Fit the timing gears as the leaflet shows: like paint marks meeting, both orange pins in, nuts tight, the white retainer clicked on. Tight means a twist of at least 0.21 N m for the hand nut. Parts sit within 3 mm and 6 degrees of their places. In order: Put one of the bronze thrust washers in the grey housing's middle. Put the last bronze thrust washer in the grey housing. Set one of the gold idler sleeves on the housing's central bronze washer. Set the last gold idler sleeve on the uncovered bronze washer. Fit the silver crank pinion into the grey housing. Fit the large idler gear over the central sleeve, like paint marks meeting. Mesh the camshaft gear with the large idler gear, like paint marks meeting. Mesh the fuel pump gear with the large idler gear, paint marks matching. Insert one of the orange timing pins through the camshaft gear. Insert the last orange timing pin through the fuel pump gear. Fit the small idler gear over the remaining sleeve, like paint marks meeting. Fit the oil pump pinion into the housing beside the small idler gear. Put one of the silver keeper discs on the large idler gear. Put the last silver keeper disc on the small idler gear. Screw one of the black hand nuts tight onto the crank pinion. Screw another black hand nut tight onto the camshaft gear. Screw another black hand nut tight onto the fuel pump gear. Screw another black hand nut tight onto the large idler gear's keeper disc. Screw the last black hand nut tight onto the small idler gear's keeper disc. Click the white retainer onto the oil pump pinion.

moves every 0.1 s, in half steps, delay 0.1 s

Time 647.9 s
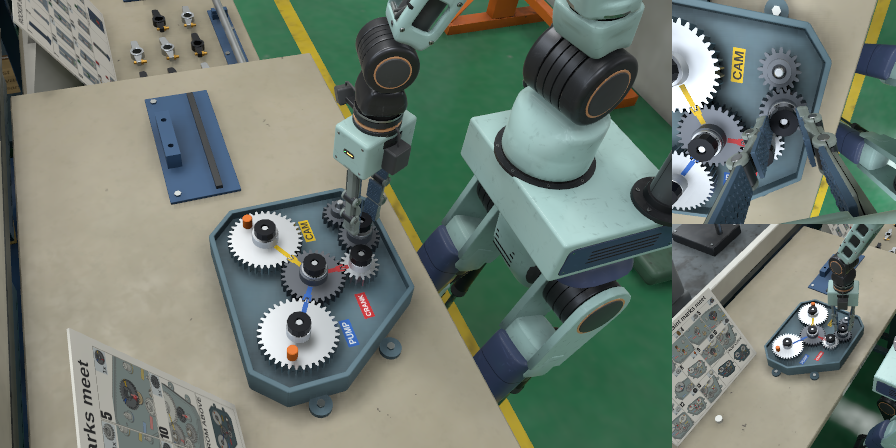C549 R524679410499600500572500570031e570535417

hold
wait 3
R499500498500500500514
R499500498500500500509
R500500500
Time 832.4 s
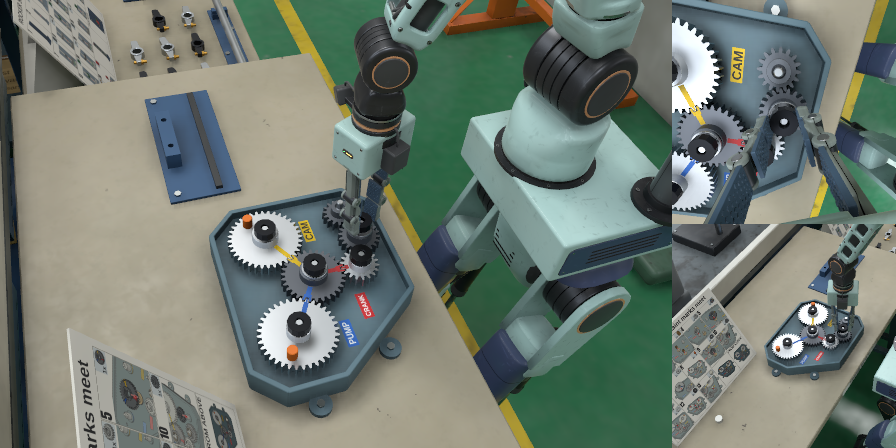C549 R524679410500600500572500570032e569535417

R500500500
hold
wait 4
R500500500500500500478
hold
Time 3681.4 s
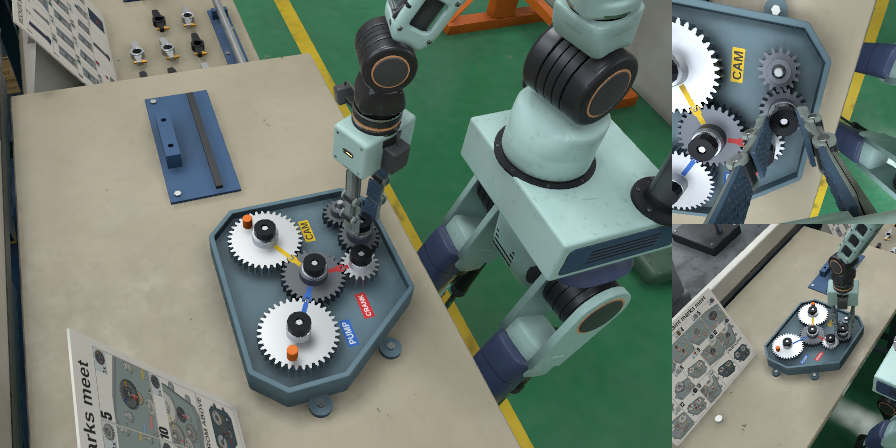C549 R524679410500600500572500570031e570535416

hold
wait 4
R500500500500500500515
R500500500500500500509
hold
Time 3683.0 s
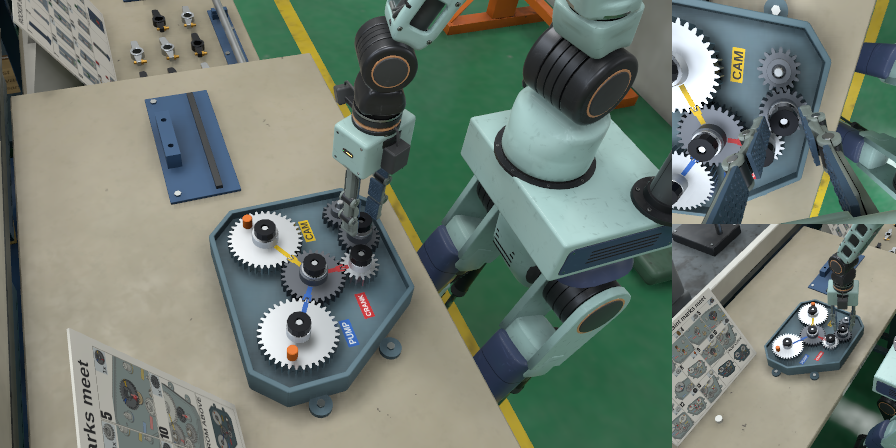C549 R524679410500600500572500570034e570535416

hold
hold
hold
hold
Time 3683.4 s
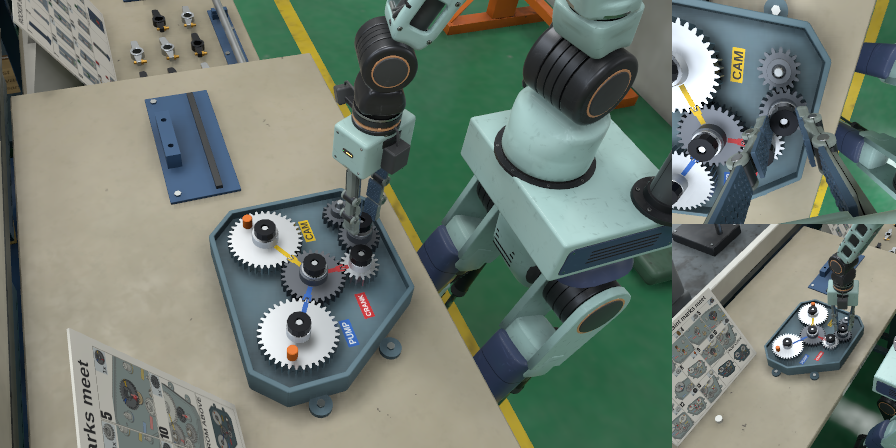C549 R524679410500600500572500570031e570535416

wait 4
R500500500500500500514
R500500500500500500509
hold
hold
hold
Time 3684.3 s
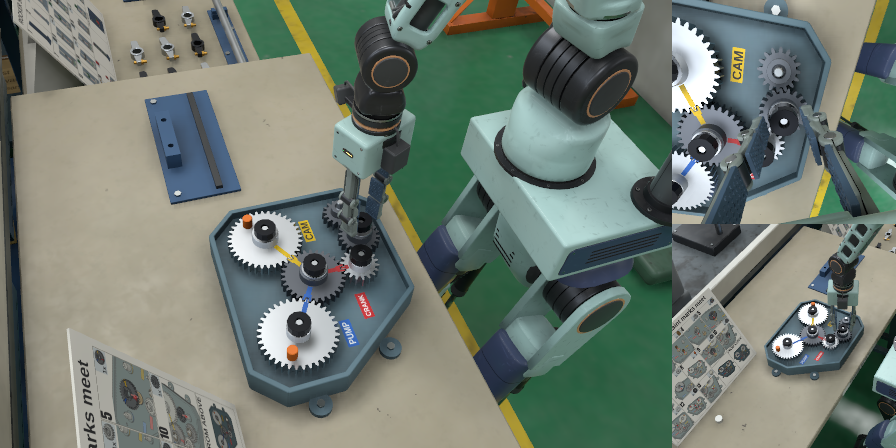C549 R524679410500600500572500570040e570535416

hold
hold
hold
R500500500500500500478
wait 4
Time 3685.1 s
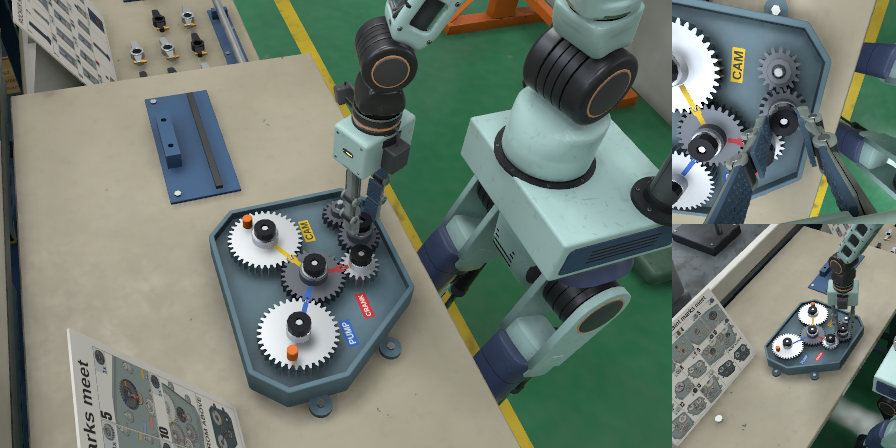C549 R524679410500600500572500570032e570535416

hold
hold
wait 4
R500500500500500500514
R500500500500500500509
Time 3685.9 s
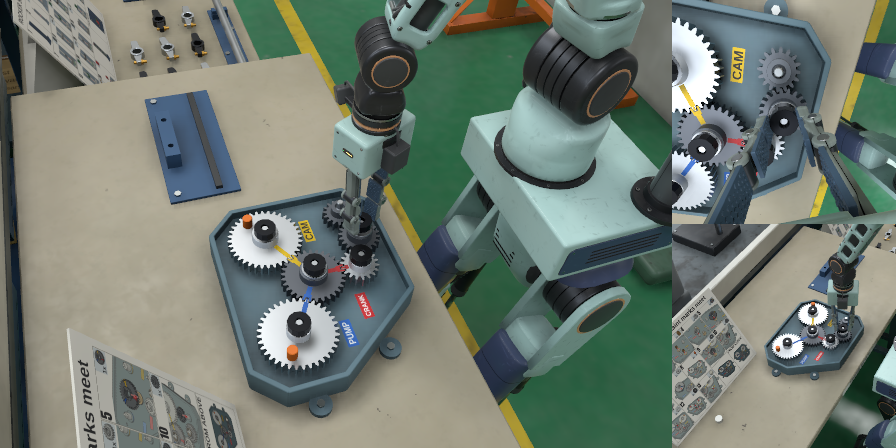C549 R524679410500600500572500570031e570535416

hold
hold
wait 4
R500500500500500500478
hold
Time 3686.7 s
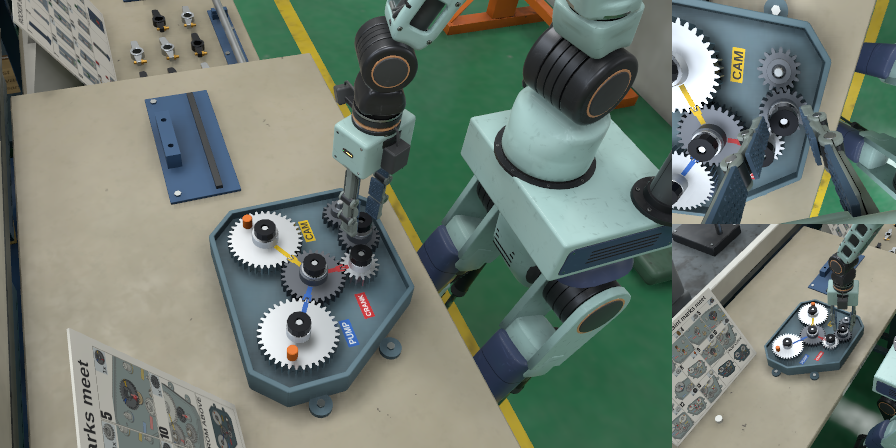C549 R524679410500600500572500570040e570535416

hold
hold
hold
hold
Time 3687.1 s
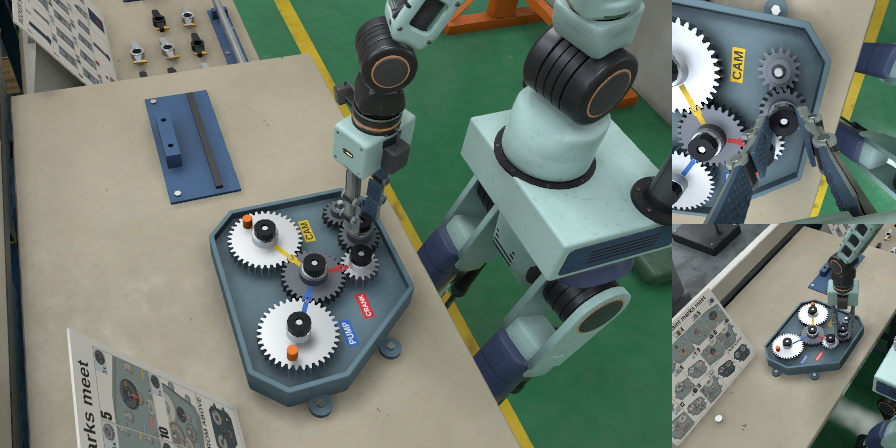C549 R524679410500600500572500570032e570535416

hold
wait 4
R500500500500500500514
R500500500500500500509
hold
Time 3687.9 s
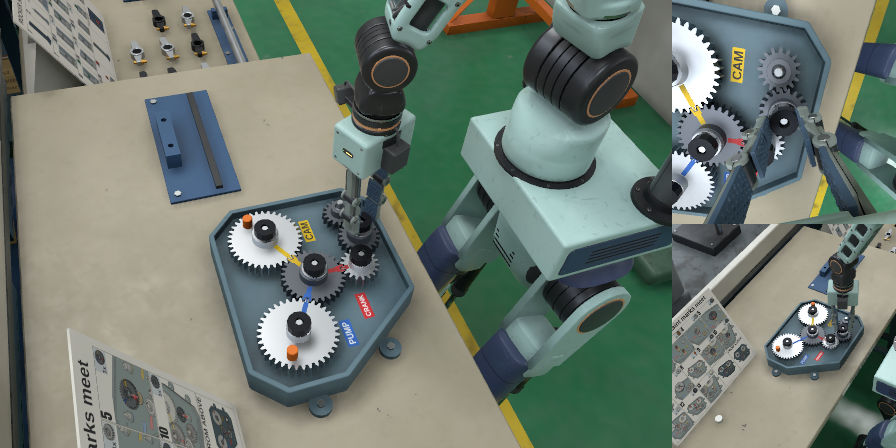C549 R524679410500600500572500570035e570535416

hold
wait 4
R500500500500500500478
hold
hold
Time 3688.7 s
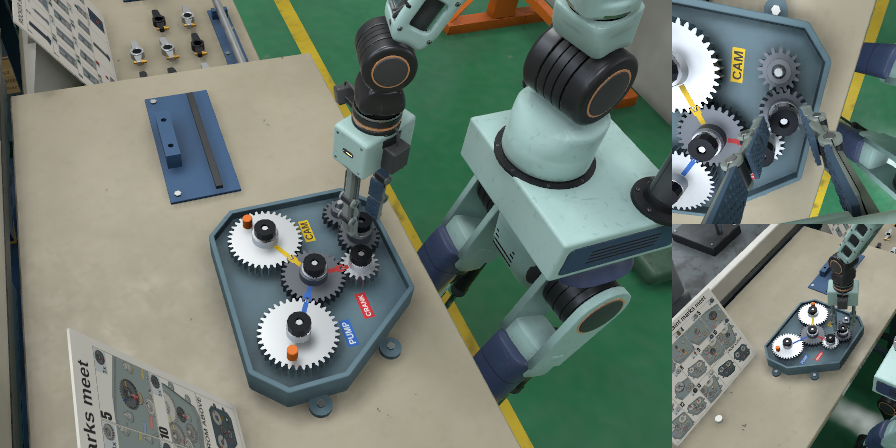C549 R524679410500600500572500570037e570535416

hold
hold
hold
hold
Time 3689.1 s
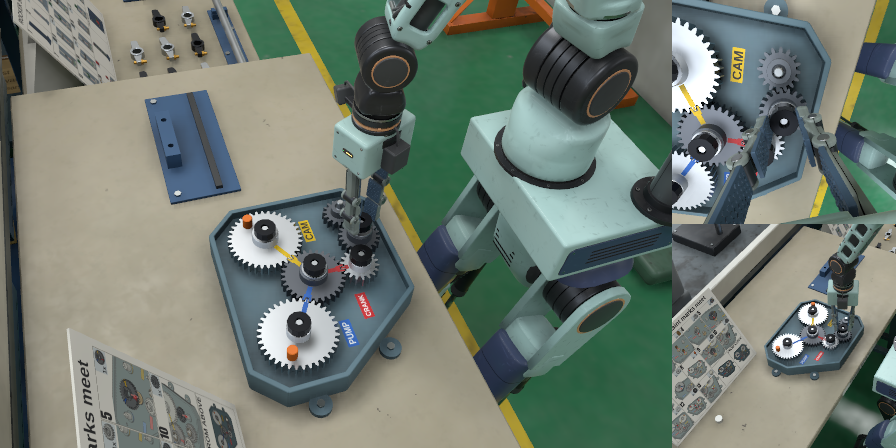C549 R524679410500600500572500570031e570535416

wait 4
R500500500500500500514
R500500500500500500509
hold
hold
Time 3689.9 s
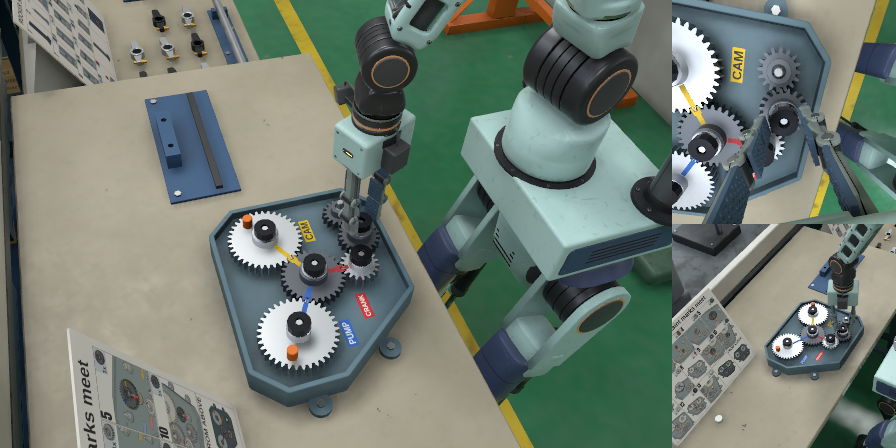C549 R524679410500600500572500570041e570535416

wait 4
R500500500500500500478
hold
hold
hold
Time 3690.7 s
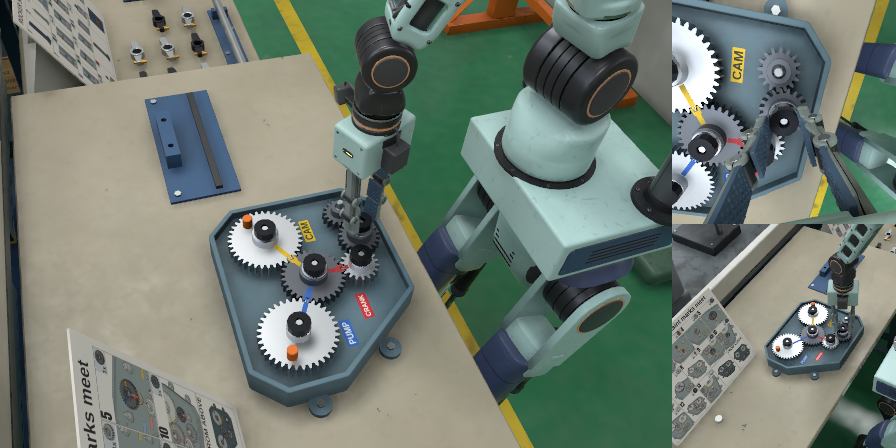C549 R524679410500600500572500570032e570535416

hold
hold
hold
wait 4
R500500500500500500514
